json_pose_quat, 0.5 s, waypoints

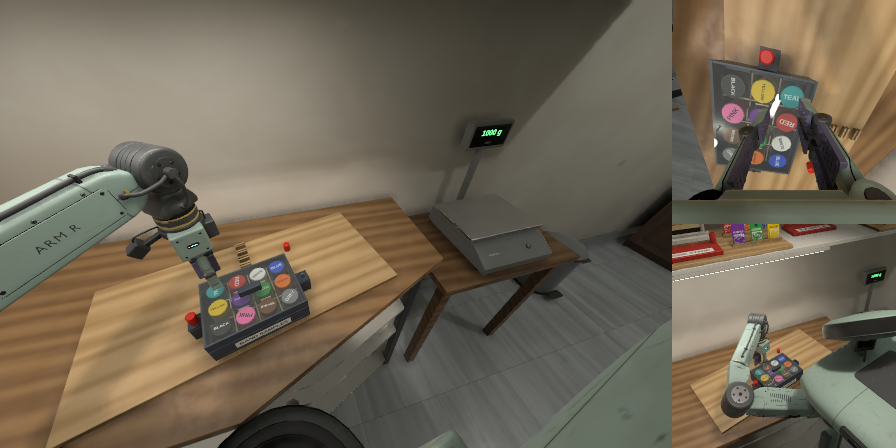R 621 70 958, 0 0 -100, 97 23 0, 36. Base. Camera 233 -38 1349, 69 -34 -64, -44 -90 0
{"arm": {"position": [0.621, 0.070, 0.958], "rotation": [0.002, -0.619, -0.786, -0.001], "gripper": 0.036}, "base": [0.000, 0.000, 0.000]}

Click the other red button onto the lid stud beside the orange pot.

{"arm": {"position": [0.731, -0.096, 0.943], "rotation": [-0.002, -0.769, -0.640, -0.002]}}
